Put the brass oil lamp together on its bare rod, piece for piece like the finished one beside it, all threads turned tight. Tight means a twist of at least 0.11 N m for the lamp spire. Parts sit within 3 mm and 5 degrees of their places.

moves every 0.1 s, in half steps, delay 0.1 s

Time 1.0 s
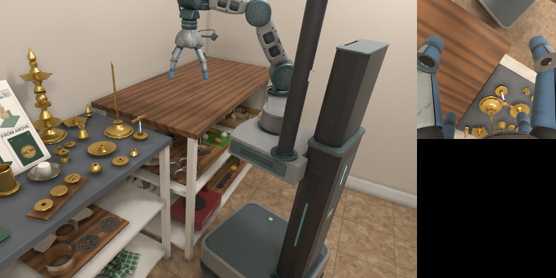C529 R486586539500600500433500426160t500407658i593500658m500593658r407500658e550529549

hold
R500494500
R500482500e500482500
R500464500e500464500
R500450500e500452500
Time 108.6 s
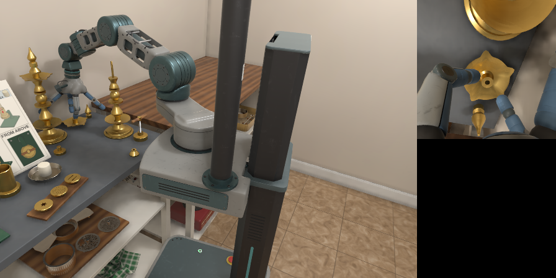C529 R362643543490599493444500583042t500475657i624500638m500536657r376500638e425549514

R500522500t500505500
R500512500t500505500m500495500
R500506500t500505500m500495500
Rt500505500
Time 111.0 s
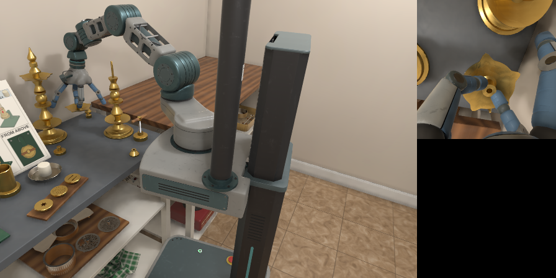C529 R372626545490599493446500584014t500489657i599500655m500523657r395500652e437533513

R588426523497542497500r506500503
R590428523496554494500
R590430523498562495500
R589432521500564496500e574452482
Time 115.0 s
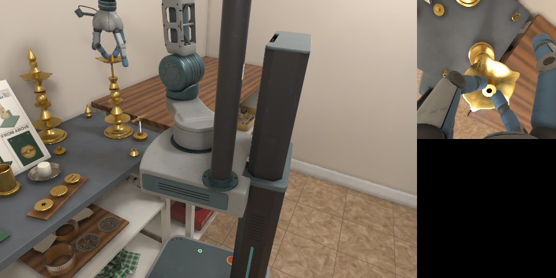C529 R412572529490599508565500576014t500489657i597500656m500523657r402500656e479503484

hold
R499522497501500498500
R499544497502500496500
R498554499t500514492m500473484
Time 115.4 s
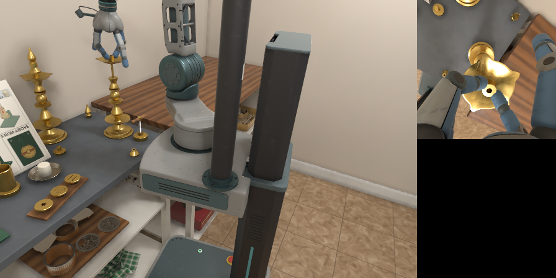C529 R412575528491599508565500576014t500489657i597500656m500523657r402500656e478503485

R500550500
R500540500
R500526500
R500512500
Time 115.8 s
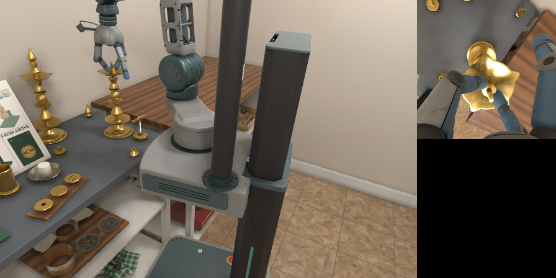C529 R412585529492599508565499576015t500489657i597500656m500523657r402500656e476503486

R500504500
R500502500
hold
hold
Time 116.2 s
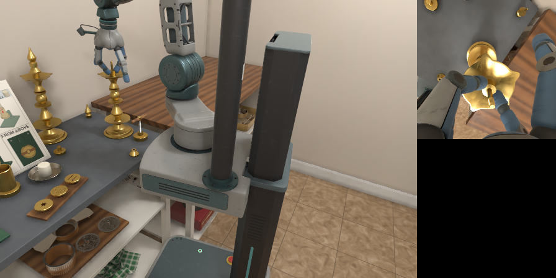C529 R412586529492599508565499576014t500489657i597500656m500523657r402500656e476503486

R500500500t500511494m500479489
Rt500504498m500493497
Rt500499500m500501500
Rt500497500m500503500
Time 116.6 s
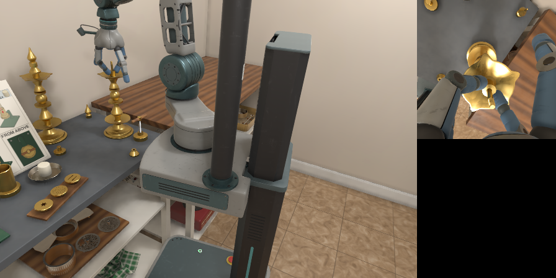C529 R412586529492599508565499576016t500488657i597500656m500524657r402500656e476503486

Rt500495500m500504500
Rt500481500i512500493m500512500r487500493
Rt500483500i518500490m500510500r483500490
Rt500489500i516500490m500504500r480500487
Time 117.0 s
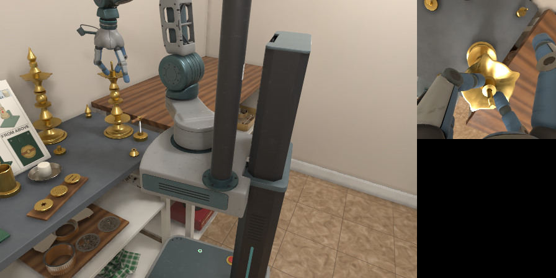C529 R412586529492599508565499576037t500476657i602500653m500532657r396500653e476503486

R500498500i516500489m500497500r486500490
R500492500r490500492
R500484500i508500494r494500495
R500470500
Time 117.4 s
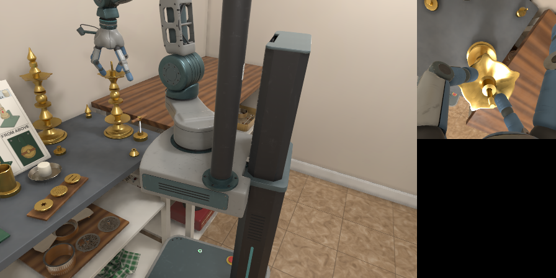C529 R412585529492599508565499576042t500470657i621500641m500531657r379500641e476503486

R500458500i502500498r498500498
R500456500e511500500
R498462499
R500478500500500500500
